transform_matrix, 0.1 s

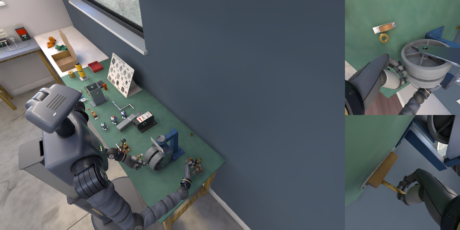R 619 -251 98, 100 0 0, 0 100 0, 7, tips 15 35 124, 24 57 126, 7 58 125, -10 40 65, -21 39 58. L 310 -64 98, 64 -77 0, -20 -16 97, 3, tips 15 -38 124, 23 -56 126, 6 -56 125, -10 -40 66, -21 -39 60. Base. Camera 235 -603 1178, 32 57 -76, 86 -50 -2
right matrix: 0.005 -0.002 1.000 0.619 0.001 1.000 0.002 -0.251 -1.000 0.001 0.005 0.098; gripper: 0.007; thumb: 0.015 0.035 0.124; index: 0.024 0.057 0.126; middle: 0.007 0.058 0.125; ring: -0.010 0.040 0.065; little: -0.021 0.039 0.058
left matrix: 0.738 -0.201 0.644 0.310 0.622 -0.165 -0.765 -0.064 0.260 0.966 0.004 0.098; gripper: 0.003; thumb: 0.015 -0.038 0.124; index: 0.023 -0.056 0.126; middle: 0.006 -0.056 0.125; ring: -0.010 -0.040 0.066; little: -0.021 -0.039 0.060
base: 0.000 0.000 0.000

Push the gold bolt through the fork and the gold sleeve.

right matrix: 0.005 -0.002 1.000 0.619 0.001 1.000 0.002 -0.251 -1.000 0.001 0.005 0.099; gripper: 0.000; thumb: 0.017 0.053 0.119; index: 0.022 0.047 0.123; middle: 0.005 0.051 0.122; ring: -0.010 0.040 0.062; little: -0.020 0.040 0.055
left index: 0.023 -0.057 0.126
